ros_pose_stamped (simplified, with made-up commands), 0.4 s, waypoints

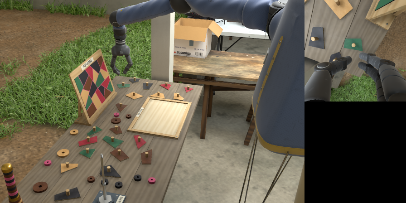R 879 -808 91, 1 0 -100, 97 26 1, 18, tips 0 -21 177, 15 20 178, -15 20 178. Base. Camera 357 1131 966, 15 -87 -48, -99 -17 0
pose: {position: {x: 0.8790, y: -0.8081, z: 0.0909}, orientation: {x: 0.610, y: 0.792, z: 0.003, w: 0.004}}
gripper: {position: 0.0185}
thumb: {thumb_x: 0.0000, thumb_y: -0.0212, thumb_z: 0.1766}
index: {index_x: 0.0152, index_y: 0.0198, index_z: 0.1776}
middle: {middle_x: -0.0152, middle_y: 0.0198, middle_z: 0.1776}
base: {forward: 0.0000, left: 0.0000, turn_left: 0.000}

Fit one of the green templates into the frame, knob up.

pose: {position: {x: 0.8649, y: -0.7837, z: 0.0456}, orientation: {x: 0.613, y: 0.790, z: 0.003, w: 0.004}}
gripper: {position: 0.0190}
thumb: {thumb_x: 0.0000, thumb_y: -0.0216, thumb_z: 0.1767}
index: {index_x: 0.0152, index_y: 0.0202, index_z: 0.1778}
middle: {middle_x: -0.0152, middle_y: 0.0202, middle_z: 0.1778}
base: {forward: -0.0001, left: 0.0000, turn_left: 0.000}
